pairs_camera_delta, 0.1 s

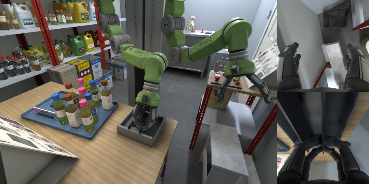R 19 138 565, -19 97 15, 89 23 -38, 0, tips 19 -5 146, 18 8 146, -18 8 146, -18 -6 146. L 401 24 533, 20 97 15, -68 3 73, 126, tips 18 74 147, 18 -74 147, -18 -74 147, -18 74 147. Base. Camera 472, -1 -86 -52

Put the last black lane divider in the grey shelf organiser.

R: position x=+0 y=+4 z=+3 rotation rx=-0.1 ry=+0.1 rz=-0.1 thumb thumb_x=+0 thumb_y=+22 thumb_z=-13 index index_x=+0 index_y=-30 index_z=-18 middle middle_x=+0 middle_y=-34 middle_z=-22 ring ring_x=+0 ring_y=+32 ring_z=-21 | L: position x=+0 y=+0 z=+0 | base forward=+0 left=+0 turn_left=+0.0
